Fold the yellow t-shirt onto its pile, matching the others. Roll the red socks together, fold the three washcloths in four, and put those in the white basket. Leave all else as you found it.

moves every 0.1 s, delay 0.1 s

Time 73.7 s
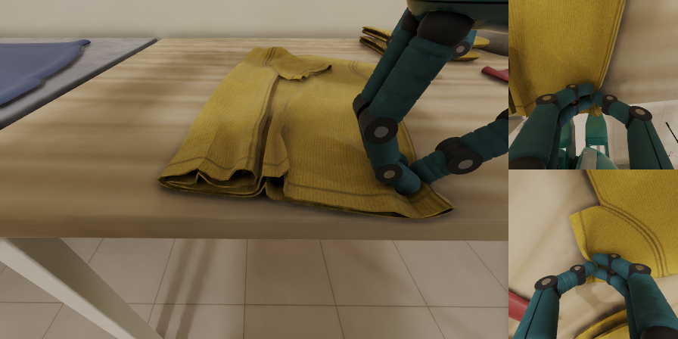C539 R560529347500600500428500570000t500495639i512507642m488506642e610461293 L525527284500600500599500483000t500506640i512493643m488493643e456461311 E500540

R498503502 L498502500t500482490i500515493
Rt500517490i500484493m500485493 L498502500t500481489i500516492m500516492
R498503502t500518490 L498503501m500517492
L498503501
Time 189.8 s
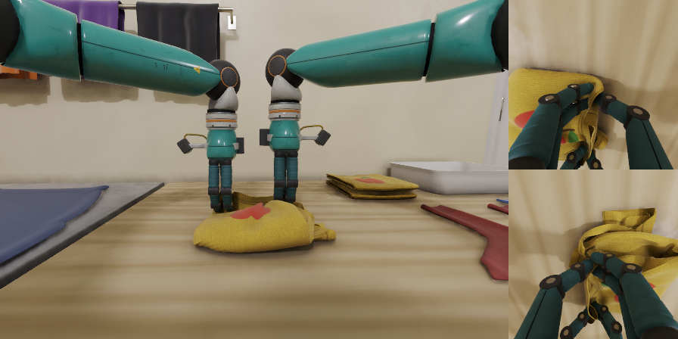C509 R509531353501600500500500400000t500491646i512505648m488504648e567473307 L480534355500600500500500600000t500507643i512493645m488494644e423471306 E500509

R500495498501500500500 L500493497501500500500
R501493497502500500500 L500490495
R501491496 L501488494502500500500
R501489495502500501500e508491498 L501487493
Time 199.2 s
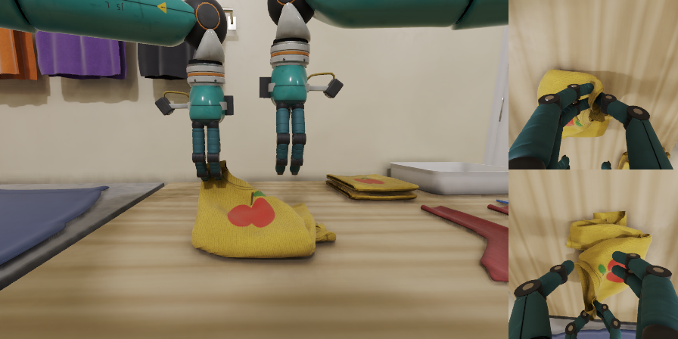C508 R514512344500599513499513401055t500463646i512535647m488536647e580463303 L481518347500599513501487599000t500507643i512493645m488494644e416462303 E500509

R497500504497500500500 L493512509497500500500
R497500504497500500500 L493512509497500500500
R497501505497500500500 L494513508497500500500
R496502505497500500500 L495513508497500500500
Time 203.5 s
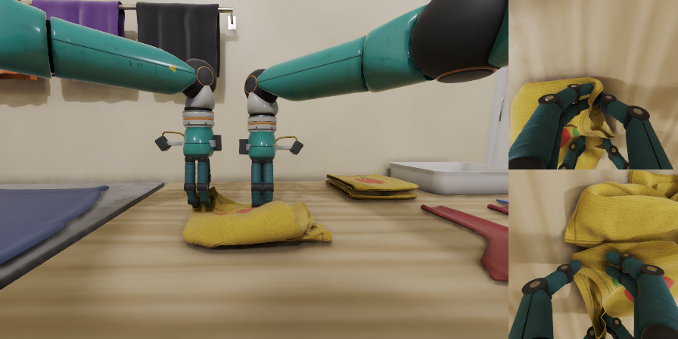C508 R504537359500600493499493400035t500473645i512526646m488526646e552475306 L474534357500600500501500600000t500507643i512493645m488494644e420472305 E500509

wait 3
R500501500
R500502500
R500503500
hold
R500502500
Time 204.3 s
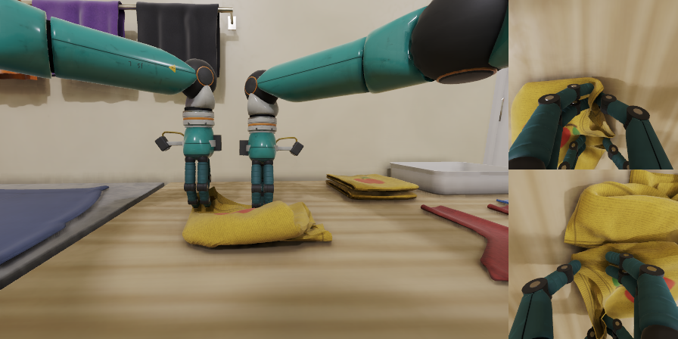C508 R504537359500600493499493400035t500473645i512526646m488526646e552476306 L474534357500600500501500600000t500507643i512493645m488494644e420472305 E500509

R500502500
R500502500
R500502500
hold
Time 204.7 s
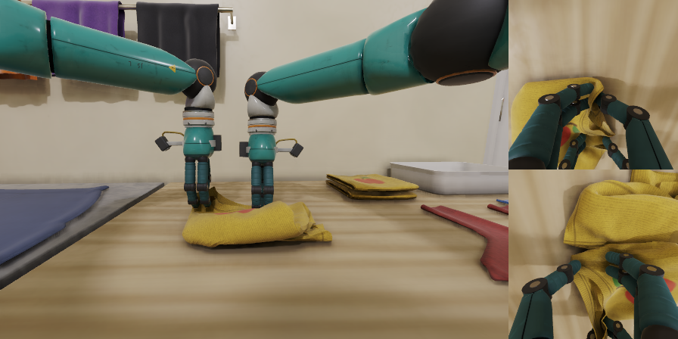C508 R504538359500600493499493400035t500473645i512526646m488526646e552476306 L474534357500600500501500600000t500507643i512493645m488494644e420472305 E500509

R500502500
Ri500501501
R501502500
R501502500
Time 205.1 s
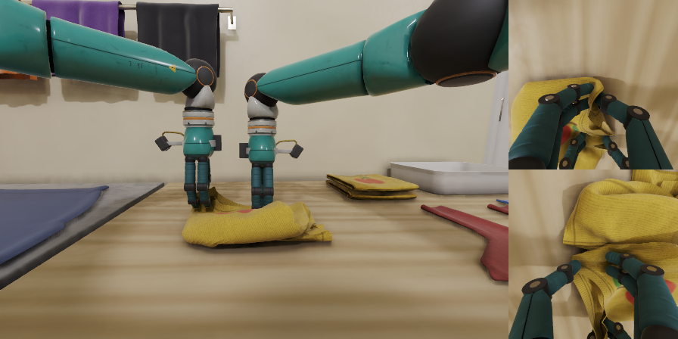C508 R504539359500600493499493400035t500473645i512526646m488526646e552476306 L474534357500600500501500600000t500507643i512493645m488494644e420472305 E500509

R500503500t500501500i500498500m500498500
R500503499t500506499i500495499m500496500
Rt500512496i500491497m500491498
R500502498t500519493i500485496m500486496
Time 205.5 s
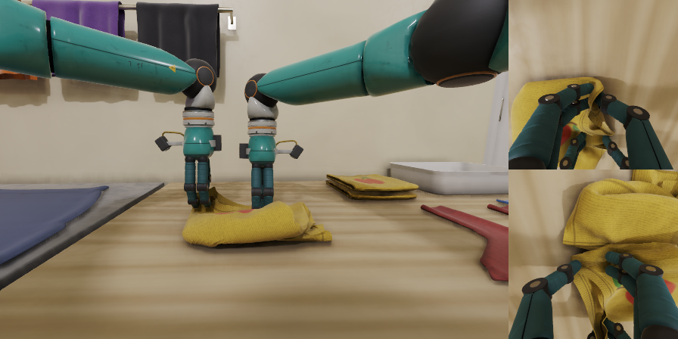C508 R504539359500600493499493400033t500474645i512525647m488525646e552477306 L474534357500600500501500600000t500507643i512493645m488494644e420472305 E500509

R500502498t500519492i500484495m500484495
Rt500514495i500487496m500487496
R500502499t500509497i500490497m500490497
Rt500505500i500494499m500493499
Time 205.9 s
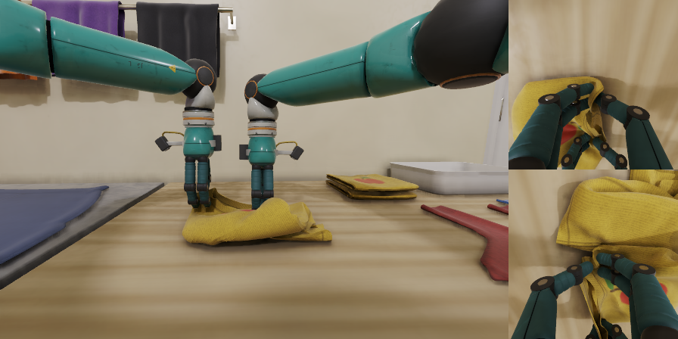C508 R504539358500600493499493400002t500492639i512511643m488512643e553477306 L474534357500600500501500600000t500507643i512493645m488494644e420472305 E500509

R501502499t500506499i500493499
R501502498m500494499
Rt500509497i500492498m500493498
R500503498m500493498
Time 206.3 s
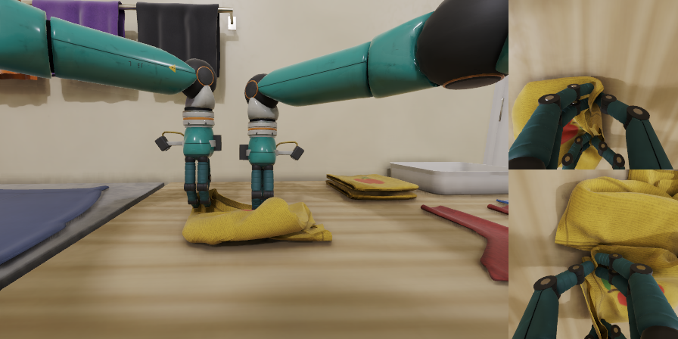C508 R504539358500600493499493400000t500493641i512510644m488509643e554477306 L474534357500600500501500600000t500507643i512493645m488494644e420472305 E500509

R500503498t500510496i500491497m500492498
R501503498t500511495i500489496m500491497
R501503498t500512495
R500503498i500489496m500491497
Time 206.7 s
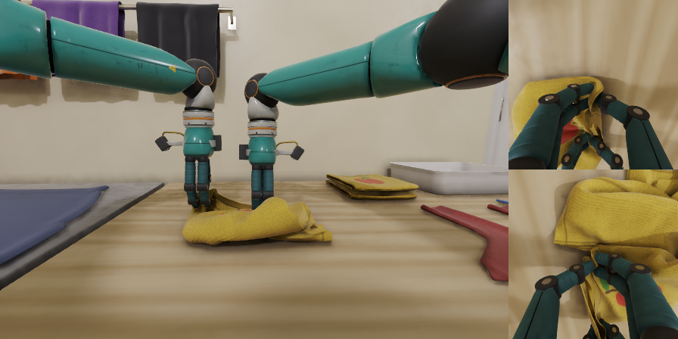C508 R504539357500600493499493400000t500493641i512509644m488507644e555477306 L474534357500600500501500600000t500507643i512493645m488494644e420472305 E500509

R500503498
R500503497t500513494i500488495m500491496
Rm500490496
hold
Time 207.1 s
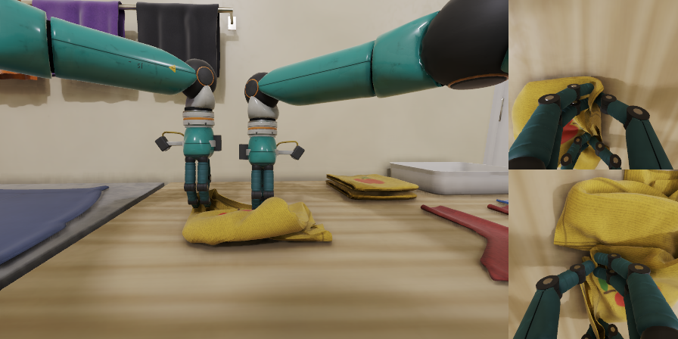C508 R504539357500600493499493400000t500494642i512509645m488507644e556477306 L474534357500600500501500600000t500507643i512493645m488494644e420472305 E500509

Ri500487495
Rt500514493
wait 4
R500503499
hold
hold
R501501498500500500500 L500498500
R501499498 L500496499
R501495498502500500500 L501493497501500500500
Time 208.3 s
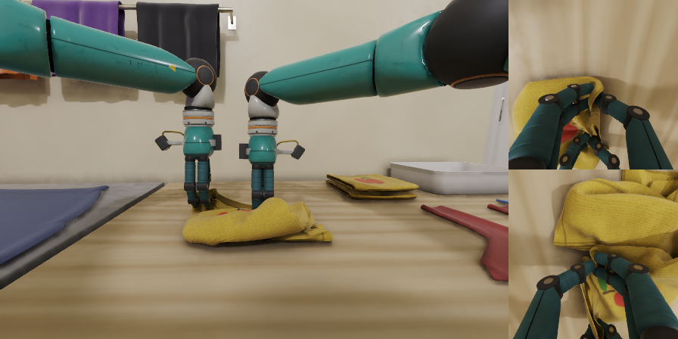C509 R499538357500600493500493400000t500494642i512508645m488506644e551476307 L468532357500600500500500600000t500507643i512493645m488494644e415470305 E500509

R502491497503501500500i500487494m500490495 L501491496502500500500
R502487496504501500500 L502487495503500500500
R502483496505500500500 L502485494504500500500
R502480495505500500500t500514493 L501483493505500500500
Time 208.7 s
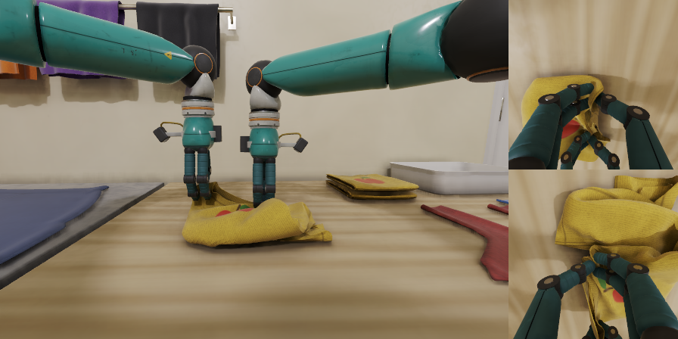C509 R499533356500600498500498400000t500494642i512508645m488506644e555474308 L469527355500600504500496600000t500507643i512493645m488494644e413468304 E500509

R502479495506500500500 L501481492505500500500
R501480494506500500500m500490496 L500481492505500500500
R500481493506500500500i500486494 L500482493505500500500
R500480493506500500500 L500482493505500500500
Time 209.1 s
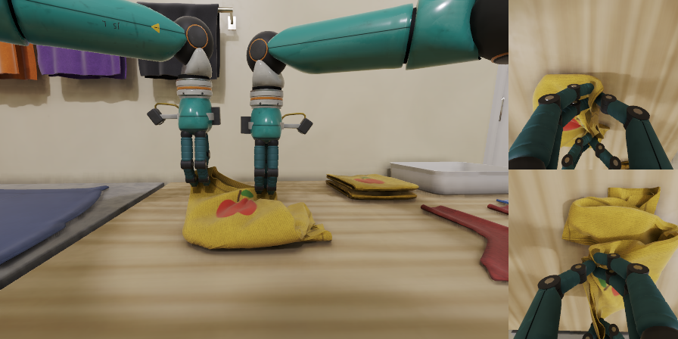C508 R506525353500600508498508400000t500494643i512508645m488506644e567471306 L475520352500599512501488599000t500507643i512493645m488494644e414465302 E500509

R501480494506500500500t500514492m500489495 L500483493506500500500
R500481493506500500500t500514492e509486498 L500483493506500500500e492487495
R500481493507500500500i500485494 L499483494506500500500
R500480492507500500500m500493497 L500483494505500500500
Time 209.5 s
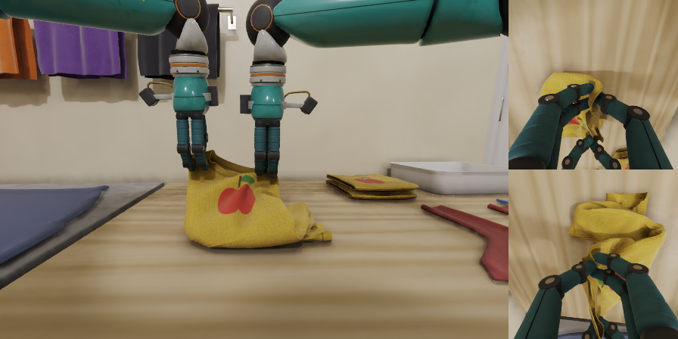C509 R500514350499598519500519402000t500495643i512508645m488502643e567463306 L469511349500597522500478597000t500507643i512493645m488494644e404457299 E500509

R501481492506500499500 L500483494505500500500
R500481493506500499500t500514492 L500483494506500500500
R500482493506500500500i500485493 L500484494506500500500
R500482493507500500500t500515492 L500483495506500500500
